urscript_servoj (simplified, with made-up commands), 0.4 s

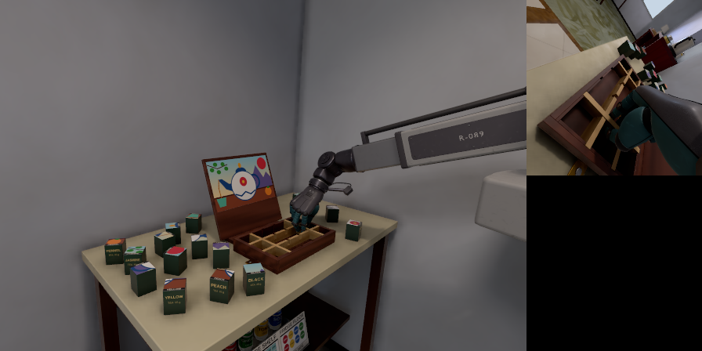R joints -23 71 110 39 -67 -112, 545 319 22, 21 5 -98, -43 90 -5, 3, tips 15 37 122, 24 55 121, 3 54 122, -8 28 65, -17 31 57. Torso joints 690. Base. Camera -200 778 390, 90 -38 -22, -38 -92 4
servoj([-0.3941, 1.2388, 0.110, 0.6721, -1.1686, -1.9519])
rq_move(247)
set_thumb([0.015, 0.037, 0.122])
set_index([0.024, 0.055, 0.121])
set_middle([0.003, 0.054, 0.122])
set_ring([-0.008, 0.028, 0.065])
set_little([-0.017, 0.031, 0.057])
set_torso([0.690])
set_base([0.000, 0.000, 0.0000])

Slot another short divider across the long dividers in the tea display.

servoj([-0.3940, 1.2300, 0.113, 0.6732, -1.1626, -1.9583])
rq_move(255)
set_thumb([0.019, 0.073, 0.100])
set_index([0.019, 0.037, 0.113])
set_middle([0.005, 0.038, 0.113])
set_ring([-0.008, 0.029, 0.063])
